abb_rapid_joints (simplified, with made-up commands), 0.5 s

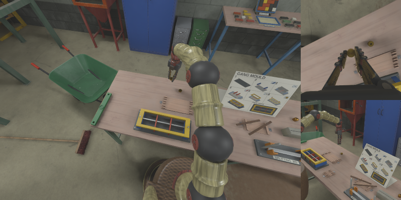R joints -19 45 16 56 0 62 -144, 762 248 123, 1 0 -100, -31 -95 0, 27. Torso joints 255. Base. Camera 48 215 872, 51 16 -85, 30 -95 0
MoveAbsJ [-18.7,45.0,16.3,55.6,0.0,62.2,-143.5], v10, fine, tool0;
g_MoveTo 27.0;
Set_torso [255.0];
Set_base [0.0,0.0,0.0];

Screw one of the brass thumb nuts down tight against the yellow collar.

MoveAbsJ [-25.3,29.0,24.0,73.3,0.3,53.2,-155.0], v300, fine, tool0;
g_MoveTo 17.1;
Set_base [0.0,0.1,0.0];
